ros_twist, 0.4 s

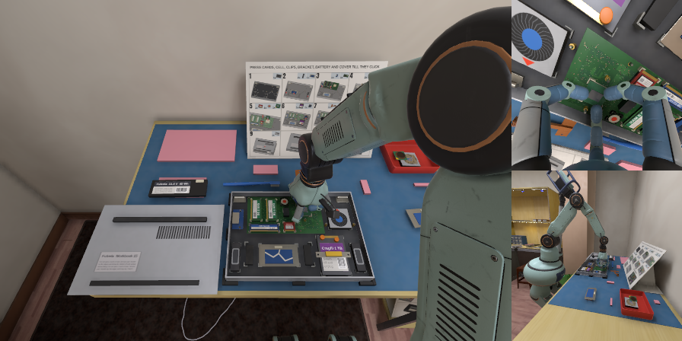R 400 76 20, 0 0 -100, 0 100 0, 25, tips 0 -21 132, 17 10 132, -18 10 132. Base. Head 0 52. Camera 50 210 648, 62 0 -79, 0 -100 0

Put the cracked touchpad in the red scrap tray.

twist: {linear: {x: 0.000, y: 0.000, z: 0.025}, angular: {x: 0.00, y: 0.00, z: 0.00}}
gripper: {position: 0.026}
thumb: {thumb_x: 0.000, thumb_y: 0.000, thumb_z: 0.000}
index: {index_x: 0.003, index_y: 0.002, index_z: 0.000}
middle: {middle_x: 0.000, middle_y: 0.000, middle_z: 0.000}
cmd_vel: {linear: {x: 0.000, y: 0.000}, angular: {z: 0.000}}
head: {pan: 0.00, tilt: 0.00}
